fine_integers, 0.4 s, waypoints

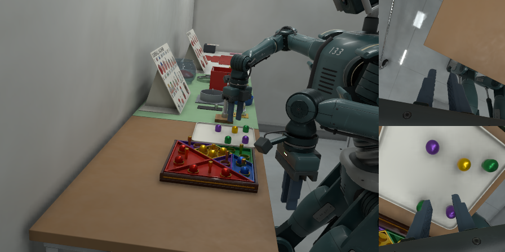R 358 -283 87, 0 0 -100, -71 -70 0, 33. L 244 395 121, 0 -1 -100, 24 -97 0, 20. Base. Camera 401 1148 517, 8 -94 -32, -99 -11 8
35836,-28281,8705,-28959,12103,63,3323,24425,39493,12140,31145,3756,-72,2007,0,0,0

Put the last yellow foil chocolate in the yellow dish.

34946,-34781,5583,-28865,12297,-13,3323,24395,39507,12141,31157,3753,-72,2007,13,-3,-1
